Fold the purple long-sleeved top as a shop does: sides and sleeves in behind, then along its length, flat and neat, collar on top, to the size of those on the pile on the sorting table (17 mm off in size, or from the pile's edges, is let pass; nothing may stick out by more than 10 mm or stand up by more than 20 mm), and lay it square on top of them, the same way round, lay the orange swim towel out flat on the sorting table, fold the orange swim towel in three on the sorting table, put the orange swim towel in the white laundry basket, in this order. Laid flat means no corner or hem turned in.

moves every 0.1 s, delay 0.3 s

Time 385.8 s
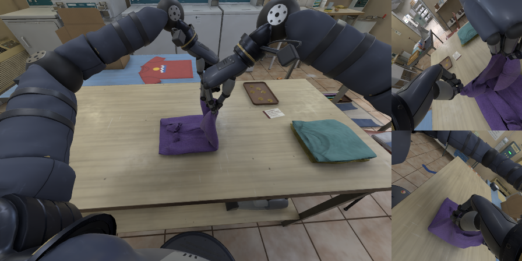C548 R515564333500600500400500491000t515546623i524550625m502548625r490543556l478542551e598537290 L511568372500600500400500491000t515454624i525448626m506451624r490457556l478458551e423539332 E518548

R480503499501500496500 L481503498500500495500
R480504500501500496500 L482504498500500495500
R481506500500501496500 L483505499500500495500
R482506500500500496500 L483504498500500495500
R482506500501500497500e484494504 L484506498500500495500
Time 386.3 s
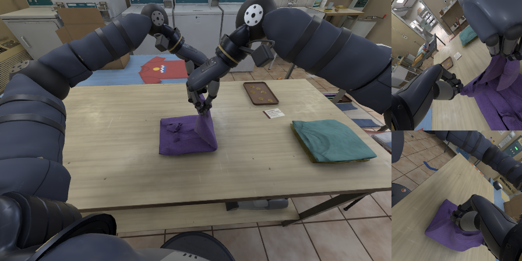C548 R506565332506600501401506491000t515546623i524550625m502548625r490543556l478542551e591534293 L503569372508600501401508491000t515454624i525448626m506451624r490457556l478458551e414543329 E518548

R482507500501500497500 L484507498500500495500
R483509500501500497500 L485509498500500495500
R484511500500500497500 L485510499501500495500
R485514500500500497500 L486512499500500496500e484507488
R485515500501500496500 L486513498500500496500e485506488
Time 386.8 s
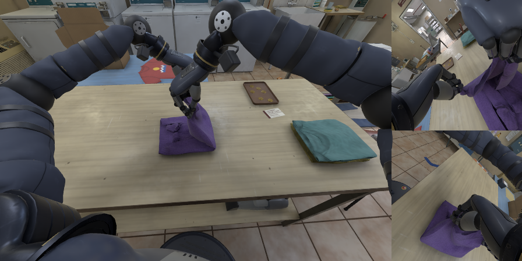C548 R497569333513599501401513492000t515546623i524550625m502548625r490543556l478542551e581531296 L495572371517598501402517491000t515454624i525448626m506451624r490457556l478458551e404548324 E518548

R486515500501500496500 L487514498500500496500e485505488
R487515500501500497500 L487514498501500495500e488508489
R488515500500500497500 L489513499501500495500
R488515499500500497500 L490514498500500496500
R489516499501500497500 L490515499500500496500
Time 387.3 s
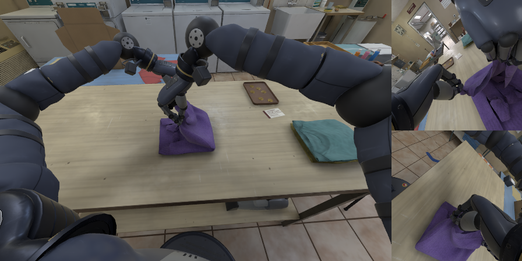C548 R489576333520598502402520492000t515546623i524550625m502548625r490543556l478542551e572532299 L488579370525597502404525491000t515454624i525448626m506451624r490457556l478458551e396551318 E518548

R490517499501500497500 L490515499500500496500
R491517498500500497500 L490516499500500496500
R492517498500500498500 L492515498501500496500
R493514498500500498500e491502501 L494513499501500496500
R496510498 L496509499
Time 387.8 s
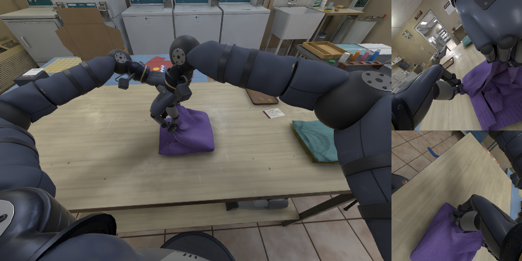C548 R483585333525597503404525492000t515546623i524550625m502548625r490543556l478542551e565535300 L482587370533594503406533491000t515454624i525448626m506451624r490457556l478458551e391556313 E518548

L498504499500500499500
R500501499
hold
R500500500 L500500500
hold
